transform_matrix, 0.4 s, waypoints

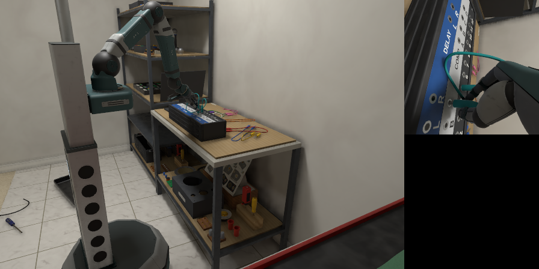R 582 111 929, 46 -34 -82, 65 76 5, 5, tips 15 32 124, 16 61 125, 6 44 71. Base. Camera -189 -1230 1339, 48 80 -35, 86 -51 0
matrix: -0.601 0.650 0.464 0.582 0.557 0.758 -0.340 0.111 -0.573 0.054 -0.818 0.929; gripper: 0.005; thumb: 0.015 0.032 0.124; index: 0.016 0.061 0.125; middle: 0.006 0.044 0.071
base: 0.000 0.000 0.000

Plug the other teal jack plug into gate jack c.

matrix: -0.600 0.652 0.463 0.582 0.557 0.757 -0.343 0.111 -0.574 0.052 -0.817 0.934; gripper: 0.008; thumb: 0.015 0.030 0.125; index: 0.015 0.063 0.125; middle: 0.006 0.044 0.073
